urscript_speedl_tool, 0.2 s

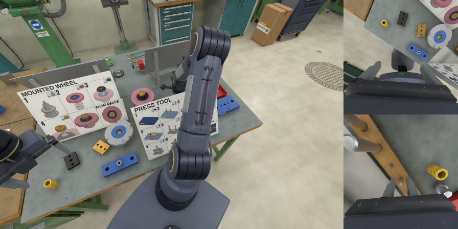R 38 686 550, 0 100 0, 10 0 99, 30. L -360 420 113, 0 100 0, 62 0 78, 110. Base. Head -52 55. Camera 739, 0 82 58, 100 0 0

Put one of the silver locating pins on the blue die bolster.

speedl(in_tool([0.003, 0.002, 0.037, 0.00, 0.00, 0.00]), a=5) # right
rq_move(185) # right
speedl(in_tool([0.000, 0.000, 0.000, 0.00, 0.00, 0.00]), a=5) # left
rq_move(0) # left
set_base([0.000, 0.000, 0.00])
set_head([0.00, 0.00])
